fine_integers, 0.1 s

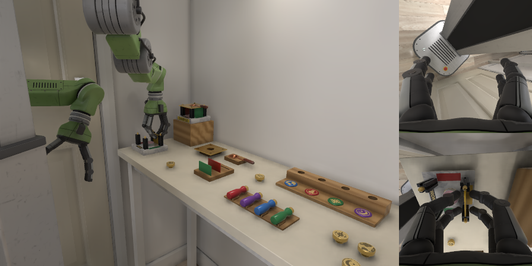R 533 -55 60, -1 0 -100, 83 -55 -1, 15, tips 18 -16 146, 18 15 146, -18 15 146, -18 -15 146. L 115 31 50, -53 2 -85, -65 64 41, 126, tips 18 74 147, 18 -74 147, -18 -74 147, -18 74 147. Base. Camera -425 -572 370, 91 31 -27, 32 -95 1
53299,-5484,6005,-27630,-14837,52,1458,1842,-1573,14594,1842,1485,14599,-1842,1533,14630,-1842,-1515,14611,11514,3078,5038,11118,-23809,-3392,12610,1843,7401,14657,1842,-7407,14654,-1842,-7407,14654,-1842,7409,14653,0,0,0

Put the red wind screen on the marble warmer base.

53348,-5554,6135,-27633,-14839,49,1588,1842,-1551,14580,1842,1644,14598,-1842,1601,14639,-1842,-1586,14603,11529,3087,5035,11124,-23808,-3410,12610,1843,7402,14656,1842,-7410,14652,-1842,-7410,14652,-1842,7410,14652,4,-6,0
